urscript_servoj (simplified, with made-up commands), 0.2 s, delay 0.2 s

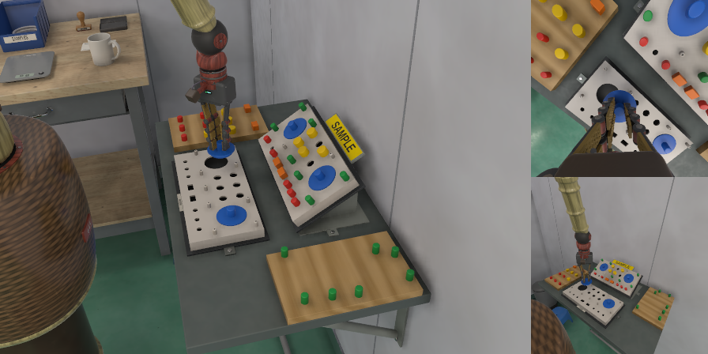R joints -38 31 36 88 -2 25 -16, 466 334 110, 0 -2 -100, 82 -57 1, 18. Torso joints 430. Base. Camera 547 -825 848, 2 80 -60, 100 -6 -4
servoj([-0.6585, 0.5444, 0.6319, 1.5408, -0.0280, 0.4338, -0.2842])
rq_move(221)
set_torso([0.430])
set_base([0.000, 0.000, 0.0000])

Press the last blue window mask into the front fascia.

servoj([-0.7074, 0.6197, 0.6502, 1.4937, -0.0025, 0.3848, -0.3777])
rq_move(255)
set_base([0.000, 0.000, -0.0001])
